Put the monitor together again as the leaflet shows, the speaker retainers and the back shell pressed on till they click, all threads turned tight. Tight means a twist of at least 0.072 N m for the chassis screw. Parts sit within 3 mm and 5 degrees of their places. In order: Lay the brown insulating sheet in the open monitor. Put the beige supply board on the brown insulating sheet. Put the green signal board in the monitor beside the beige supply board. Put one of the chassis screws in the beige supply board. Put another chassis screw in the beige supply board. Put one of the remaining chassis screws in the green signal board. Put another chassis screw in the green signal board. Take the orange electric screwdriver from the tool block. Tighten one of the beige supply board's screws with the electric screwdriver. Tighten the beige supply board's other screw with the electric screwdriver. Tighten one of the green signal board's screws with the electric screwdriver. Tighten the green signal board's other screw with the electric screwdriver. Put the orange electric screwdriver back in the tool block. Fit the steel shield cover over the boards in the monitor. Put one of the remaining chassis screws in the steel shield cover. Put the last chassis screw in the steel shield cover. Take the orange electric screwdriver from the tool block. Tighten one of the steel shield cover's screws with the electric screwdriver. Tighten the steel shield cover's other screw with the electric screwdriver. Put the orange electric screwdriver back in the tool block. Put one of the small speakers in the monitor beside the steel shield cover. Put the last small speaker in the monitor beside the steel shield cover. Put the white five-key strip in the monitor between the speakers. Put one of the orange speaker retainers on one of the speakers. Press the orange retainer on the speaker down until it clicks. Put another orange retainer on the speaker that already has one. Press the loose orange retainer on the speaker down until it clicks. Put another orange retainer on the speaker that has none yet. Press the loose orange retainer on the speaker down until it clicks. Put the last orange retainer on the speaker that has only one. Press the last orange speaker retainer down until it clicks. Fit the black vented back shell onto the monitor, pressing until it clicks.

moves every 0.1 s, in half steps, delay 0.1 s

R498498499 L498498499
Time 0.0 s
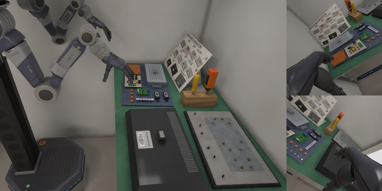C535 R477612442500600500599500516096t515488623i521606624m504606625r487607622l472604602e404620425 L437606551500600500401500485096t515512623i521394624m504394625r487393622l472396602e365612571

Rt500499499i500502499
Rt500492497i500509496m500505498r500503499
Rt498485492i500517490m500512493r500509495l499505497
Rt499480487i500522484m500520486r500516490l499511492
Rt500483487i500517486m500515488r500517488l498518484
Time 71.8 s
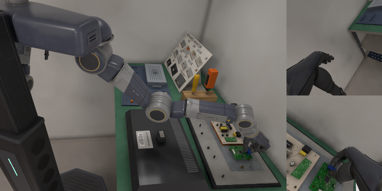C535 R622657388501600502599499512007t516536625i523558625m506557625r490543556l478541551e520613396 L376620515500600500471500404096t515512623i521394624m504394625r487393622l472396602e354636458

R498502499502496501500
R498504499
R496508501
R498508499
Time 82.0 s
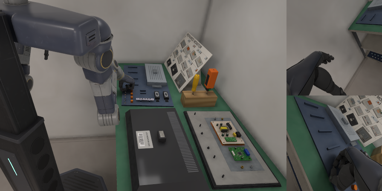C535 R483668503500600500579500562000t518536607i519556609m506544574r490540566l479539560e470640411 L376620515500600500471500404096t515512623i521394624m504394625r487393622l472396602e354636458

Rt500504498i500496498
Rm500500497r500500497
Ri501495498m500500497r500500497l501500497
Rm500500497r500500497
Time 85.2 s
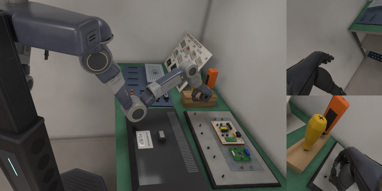C535 R585648454499600500599501517000t518535606i519554607m506545563r490543556l478542551e498630414 L376620515500600500471500404096t515512623i521394624m504394625r487393622l472396602e354636458

R596498451499512497500
R596496451499512497500
R595496453501514498500
R590496456501514498500
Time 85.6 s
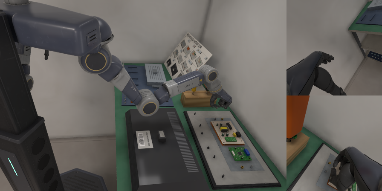C535 R606648444499600500600501507000t518535606i519554607m506545563r490543556l478542551e511621415 L376620515500600500471500404096t515512623i521394624m504394625r487393622l472396602e354636458

R568504465499510497500
R539514480499506497500
R515516493
R503508497
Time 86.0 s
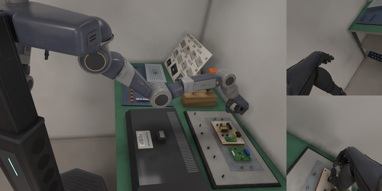C535 R622650436499600500600501500000t518535606i519554607m506545563r490543556l478542551e521610414 L376620515500600500471500404096t515512623i521394624m504394625r487393622l472396602e354636458

hold
hold
hold
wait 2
R494496500
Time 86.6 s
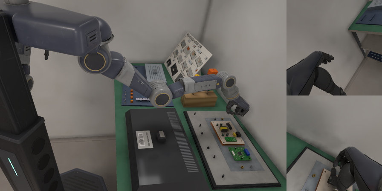C535 R622651436500600500600500499000t518535606i519554607m506545563r490543556l478542551e521610414 L376620515500600500471500404096t515512623i521394624m504394625r487393622l472396602e354636458

hold
hold
hold
R498514499
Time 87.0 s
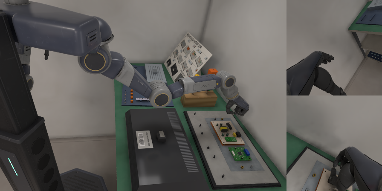C535 R622651436500600500600500499000t518535606i519554607m506545563r490543556l478542551e521610414 L376620515500600500471500404096t515512623i521394624m504394625r487393622l472396602e354636458

R498530499
R498540499502500501500
R496540499
R496530499
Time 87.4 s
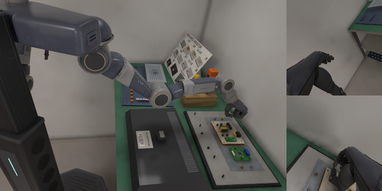C535 R622657436500600500600500500000t518535606i519554607m506545563r490543556l478542551e521610414 L376620515500600500471500404096t515512623i521394624m504394625r487393622l472396602e354636458

R498520499
R498510499
R498506499
hold
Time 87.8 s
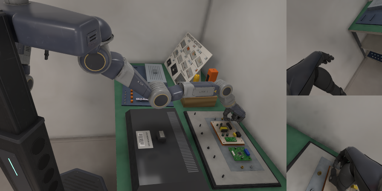C535 R622662436500600501600500499000t518535606i519554607m506545563r490543556l478542551e520611414 L376620515500600500471500404096t515512623i521394624m504394625r487393622l472396602e354636458

hold
hold
R497498497
R497496497
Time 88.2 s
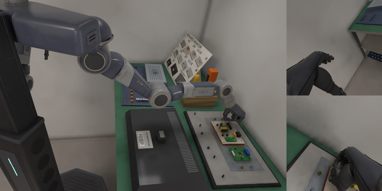C535 R622662436500600501600500499000t518535606i519554607m506545563r490543556l478542551e520611414 L376620515500600500471500404096t515512623i521394624m504394625r487393622l472396602e354636458

R497498497
R499500497
hold
hold
